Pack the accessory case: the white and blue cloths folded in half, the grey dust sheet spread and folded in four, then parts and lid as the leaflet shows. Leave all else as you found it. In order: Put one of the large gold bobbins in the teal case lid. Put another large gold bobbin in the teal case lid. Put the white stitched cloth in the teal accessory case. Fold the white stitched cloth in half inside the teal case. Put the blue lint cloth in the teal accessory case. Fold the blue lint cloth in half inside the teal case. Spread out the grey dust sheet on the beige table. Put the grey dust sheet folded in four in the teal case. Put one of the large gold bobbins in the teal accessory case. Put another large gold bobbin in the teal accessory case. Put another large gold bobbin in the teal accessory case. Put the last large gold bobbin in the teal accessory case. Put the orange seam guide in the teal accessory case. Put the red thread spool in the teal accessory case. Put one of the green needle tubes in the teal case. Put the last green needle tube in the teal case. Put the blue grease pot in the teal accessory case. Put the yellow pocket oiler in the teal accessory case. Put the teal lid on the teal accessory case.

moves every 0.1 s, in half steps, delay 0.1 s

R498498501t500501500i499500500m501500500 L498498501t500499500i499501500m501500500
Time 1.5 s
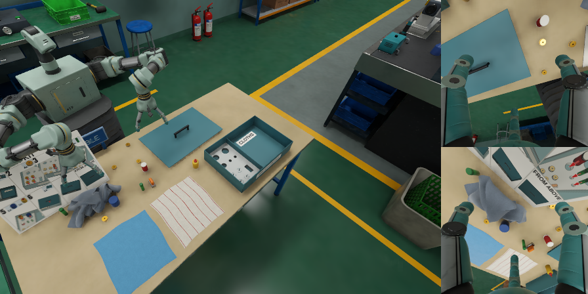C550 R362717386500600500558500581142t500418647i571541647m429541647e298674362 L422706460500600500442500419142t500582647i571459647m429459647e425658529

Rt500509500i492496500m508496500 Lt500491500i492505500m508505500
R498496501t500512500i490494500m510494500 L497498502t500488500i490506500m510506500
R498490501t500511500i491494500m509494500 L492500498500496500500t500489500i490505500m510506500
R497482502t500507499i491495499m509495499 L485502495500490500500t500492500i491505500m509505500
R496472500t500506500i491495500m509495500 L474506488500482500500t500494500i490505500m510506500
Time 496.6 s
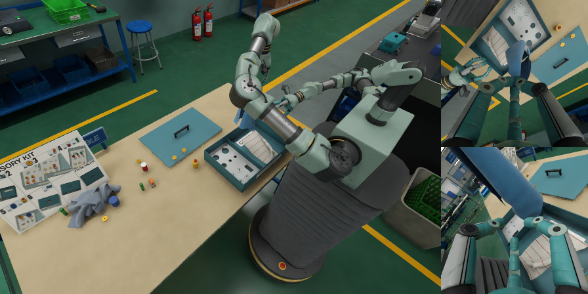C550 R580700478416535458514588545039t500473646i524514647m476514647e697666519 L548646465500600500418500442000t500504648i505494647m490495648e528613402

R488492474e474498504 L500496500500464500500
R488492474e478508502 L502498499502464499500e504498502
R488492474e479512501 L502498499502464499500
R488494474e480520498 L501498497500466500500
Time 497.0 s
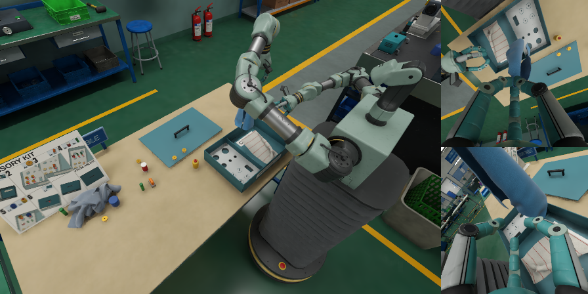C550 R578699475416535458514588545039t500473646i524514647m476514647e694666520 L548646465500600500432500427000t500504648i505494647m490495648e529613403

R488492474e480520498 L501496497500466500500
R488494477e482522497 L501496497500468500500
R490494480e483516499 L501498497501472502500
R491494482e485514498 L501498497500478500500
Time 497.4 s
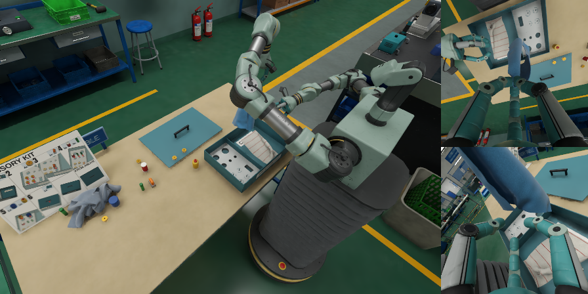C550 R576698472416535458514588545039t500473646i524514647m476514647e691669520 L548646466500600500448500415000t500504648i505494647m490495648e529613403

Re490508499 L501498497500484500500
R497496488 L501498497500490500500
hold
hold
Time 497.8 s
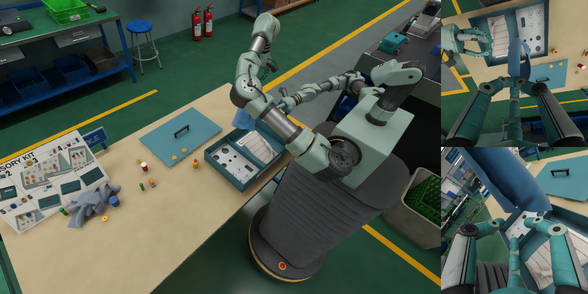C550 R575698470416535458514588545039t500473646i524514647m476514647e690671520 L547646466500600500456500410000t500504648i504494647m490495648e529613403

L500498496502498499500
hold
hold
hold
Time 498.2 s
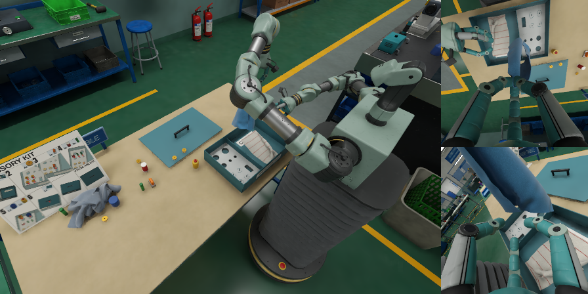C550 R575698470416535458514588545039t500473646i524514647m476514647e690671520 L547646466500600501457501410000t500504648i504494647m490495648e529614403

hold
hold
hold
R500496493
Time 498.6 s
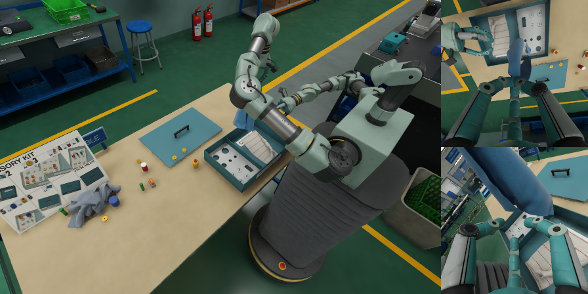C550 R575698470416535458514588545039t500473646i524514647m476514647e690671520 L547646466500600501457501410000t500504648i504494647m490495648e529614403

hold
hold
hold
hold
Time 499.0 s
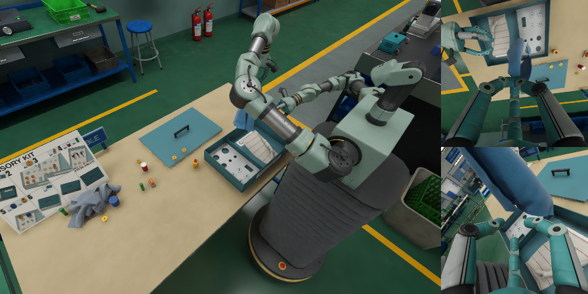C550 R575698470416535458514588545039t500473646i524514647m476514647e689672520 L547646466500600501457501410000t500504648i504494647m490495648e529614403

hold
hold
hold
hold
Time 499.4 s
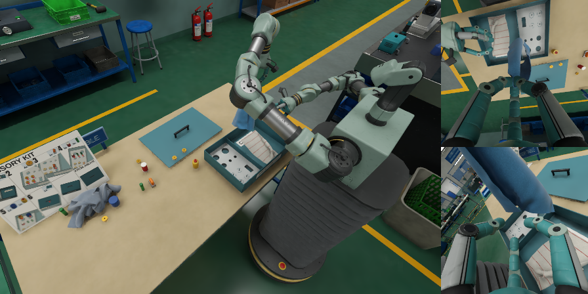C550 R575698470416535458514588545039t500473646i524514647m476514647e689672520 L547646466500600501457501410000t500504648i504494647m490495648e529614403

hold
hold
hold
R500498496
R498498497501498502500
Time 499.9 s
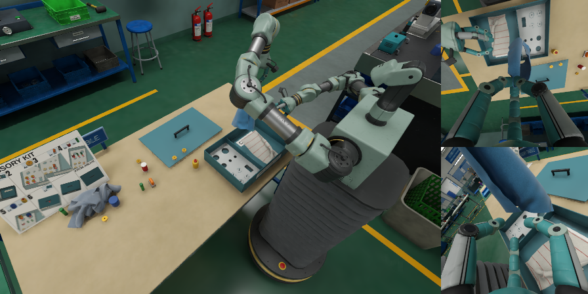C550 R575698470416535458514588545039t500473646i524514647m476514647e689672520 L547646466500600501457501410000t500504648i504494647m490495648e529614403

R496500493501492502500
R491500496501486502500
R487500499501482502500
R482498502502482503500
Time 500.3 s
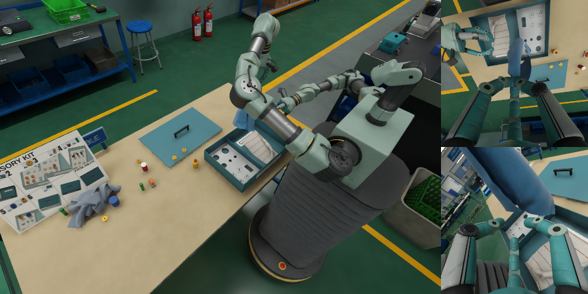C550 R574698469418534455511588546039t500473646i524514647m476514647e688669521 L547646466500600501457501410000t500504648i504494647m490495648e529614403

R484498501502482503500e476510499
R483498496502478503500e477536493
R481498496502472503500
R475498497500466504500
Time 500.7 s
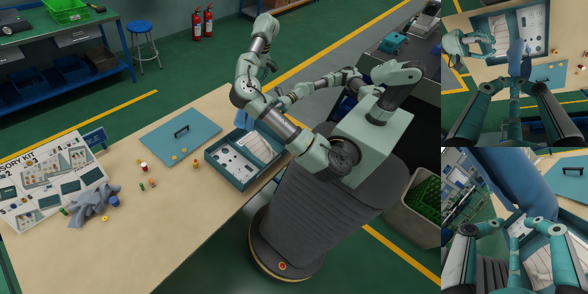C550 R572699470422534447505588548039t500473646i524514647m476514647e684667521 L547646466500600501457501410000t500504648i504494647m490495648e529614403

R471498499502462506500
R469498500502460506500
R469500500503460508500
R472498501502462506500
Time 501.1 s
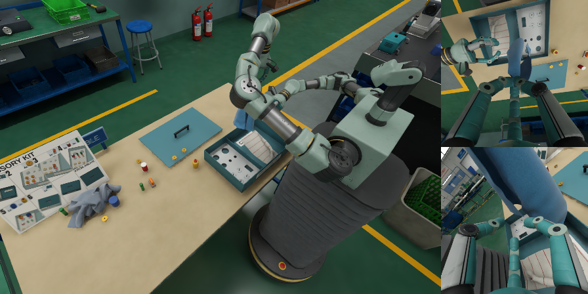C550 R567699470434532432493587548039t500473646i524514647m476514647e676675520 L547646466500600501457501410000t500504648i504494647m490495648e529614403

R477498501502468506500
R483498499502476503500
R491498496502486503500
R495498496
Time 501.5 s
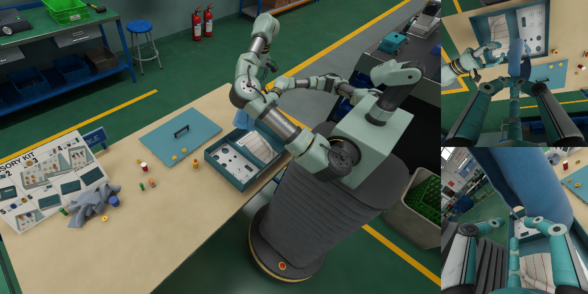C550 R563699471448531421480586546039t500473646i524514647m476514647e665677518 L547646466500600501457501410000t500504648i504494647m490495648e529614403

hold
hold
hold
hold
